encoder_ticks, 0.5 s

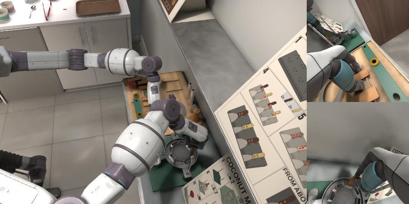R joints 111 39 -80 85 44 -84 76, 927 -242 150, 7 -3 -100, 86 -50 7, 0, tips 21 43 153, 25 72 155, 9 56 78. L joints 89 27 -51 75 87 -82 -54, 820 68 31, 0 0 -100, -1 100 0, 24, tips 21 -34 154, 30 -78 155, 5 -78 155. Torso joints 418. Base. Camera 633 -705 1027, 16 63 -76, 98 -22 2
3317,2490,1143,3017,2551,1088,2913,0,21,43,153,25,72,155,9,56,78,3055,2357,1467,2901,3040,1120,1437,24,21,-34,154,30,-78,155,5,-78,155,418,0,0,2048

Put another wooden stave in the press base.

3344,2505,1147,3054,2574,1061,2907,14,21,34,153,23,82,155,9,54,89,3066,2365,1472,2934,3037,1116,1460,7,22,-48,150,30,-69,152,6,-76,154,419,0,0,2048
